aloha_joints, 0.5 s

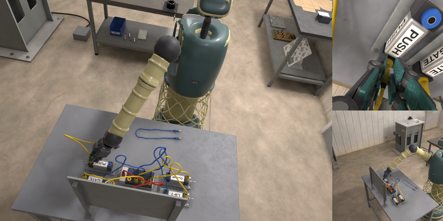R joints 133 -2 -25 103 -18 -22 82, 741 -527 93, 9 -47 -88, 98 18 0, 13. Torso joints 641. Base. Camera 1301 -244 1299, -61 5 -79, -6 99 11
[2.317, -0.040, -0.432, 1.797, -0.320, -0.378, 1.434, 0.12, 0.641, 0.000, 0.000, 0.000]

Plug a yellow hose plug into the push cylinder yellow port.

[2.304, -0.040, -0.432, 1.793, -0.318, -0.373, 1.436, 0.07, 0.641, 0.000, 0.000, 0.000]
